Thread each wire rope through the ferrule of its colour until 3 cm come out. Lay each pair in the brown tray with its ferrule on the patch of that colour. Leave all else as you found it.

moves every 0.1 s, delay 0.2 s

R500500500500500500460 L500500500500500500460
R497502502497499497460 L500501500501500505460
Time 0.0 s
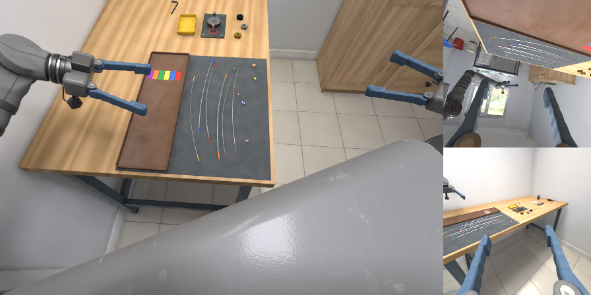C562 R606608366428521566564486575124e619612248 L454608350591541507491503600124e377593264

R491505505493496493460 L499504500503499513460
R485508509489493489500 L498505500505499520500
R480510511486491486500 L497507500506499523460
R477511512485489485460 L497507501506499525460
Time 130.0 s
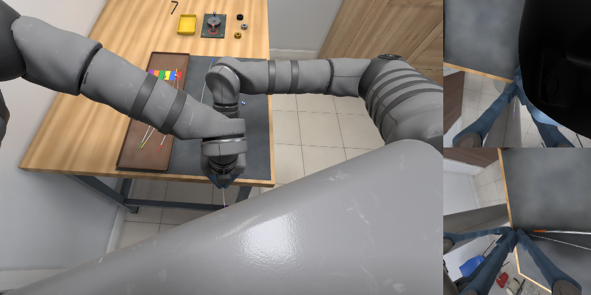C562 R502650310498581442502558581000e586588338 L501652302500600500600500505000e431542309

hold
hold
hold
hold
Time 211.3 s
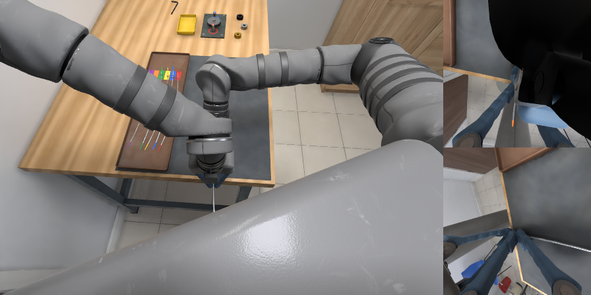C562 R494649311496582443505557582000e580582343 L494652302500600500600500499002e431533308

R503496493
R504487496499500500500
R510482501503500504500
R516480511508501510500 L500501500
R523487514512501515500 L500498500
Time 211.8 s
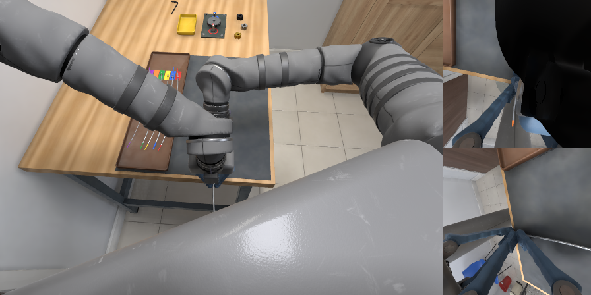C562 R495648309496582442505558581000e581581343 L495652303500600501600500499002e431533308

R526493514514501517518 L500495503
R528498514515500518500 L500491511
R529499514515500518500 L500488522
R529500514515501518500 L500491535
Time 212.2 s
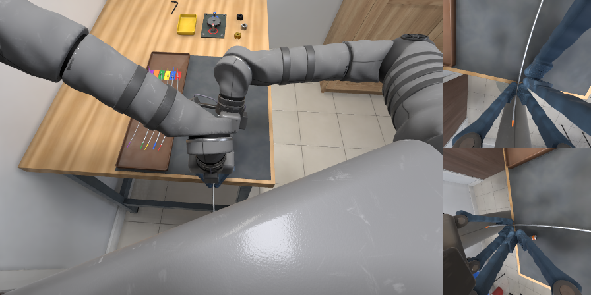C562 R503644314481587455497546589000e598577337 L494651303500600500600500499002e430532308

R529500514516501518500 L501494545
R529500514516501518500 L501497551
R529500514516501519500 L501499554500499500500
R529501514516501519500 L500500555501499500500
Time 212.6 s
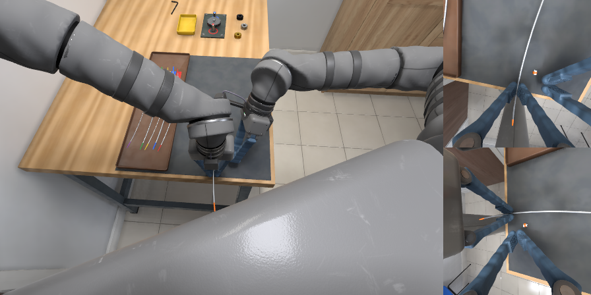C562 R511644318465588468491531595007e617572325 L494649313500600500600500499002e429532308

R529501515515501518500 L500500556501498500500
R528501515515501517500 L500500556
R525501514514501516500 L500500556502498500500
R519501510511500512500 L500500555
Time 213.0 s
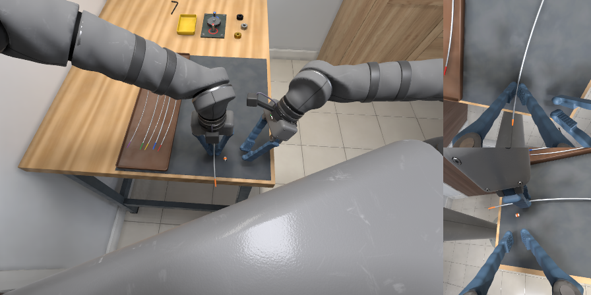C562 R519644322448584482487513598018e631563311 L495648330500600500600500501002e431535308

L502500553e512520503
R505500503 L510503541502499500500e514525503
L518506527
L518506513
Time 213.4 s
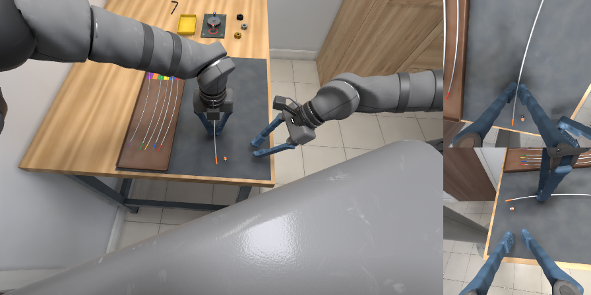C562 R525644325438578492486500599018e636557304 L495649349500600501600500502002e435541310

hold
hold
hold
hold
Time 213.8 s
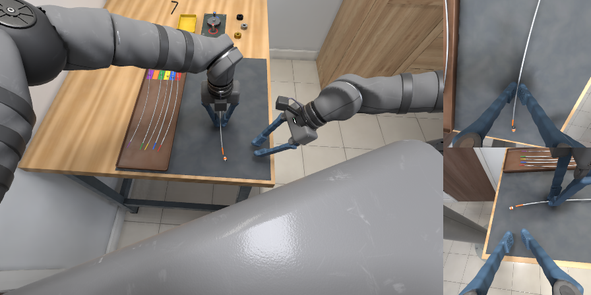C562 R525644326438578492486500599018e636557304 L500650352500600502600500503002e439545310

hold
L501500499499500500500
L501501498
L502501496
L502501496499500500500
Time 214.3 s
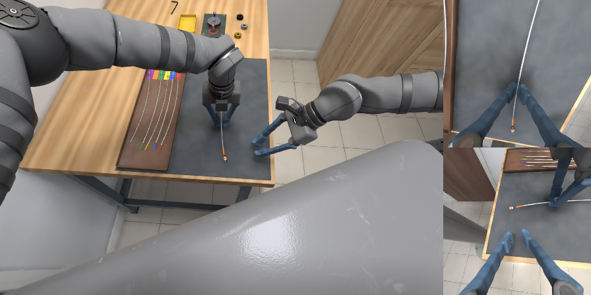C562 R525644326438578492486500599018e636557304 L500650352500600502600500503002e439545310

L501501496
hold
L500500499
hold
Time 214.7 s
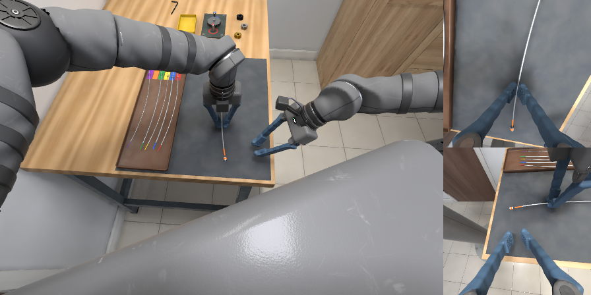C562 R525644326438578492486500599018e636557304 L500650351500600501600500503002e439545310

hold
L500500500
hold
hold
L500501500
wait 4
L499500499
hold
hold
